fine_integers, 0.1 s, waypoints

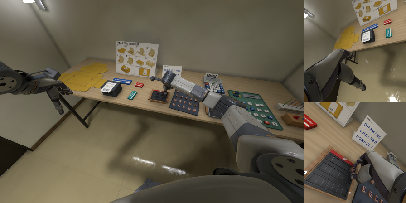R 681 -283 43, 0 0 -100, 87 -50 0, 8, tips 15 30 124, 16 63 125, 7 45 63, -10 42 56, -22 42 51. L 518 260 257, 0 0 -100, -100 0 0, 96, tips 15 12 123, 21 -106 124, 4 -106 125, -13 -107 122, -28 -104 102. Base. Camera 127 -21 573, 66 -18 -73, -26 -96 0
68068,-28295,4344,27168,15735,-63,841,1532,3041,12414,1591,6280,12503,652,4485,6306,-1027,4168,5604,-2212,4195,5079,51755,25998,25675,-22214,22213,-2,9600,1504,1196,12309,2111,-10564,12424,400,-10617,12530,-1256,-10691,12154,-2816,-10435,10223,0,0,0

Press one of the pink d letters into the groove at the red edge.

67965,-28280,5392,27306,15512,-49,1206,1532,2768,12411,1589,6458,12505,652,4435,6606,-1027,4169,5804,-2212,4095,5329,51760,25993,25676,-22218,22213,2,9600,1502,1196,12309,2112,-10564,12424,400,-10617,12530,-1257,-10691,12154,-2817,-10435,10223,-28,20,-3
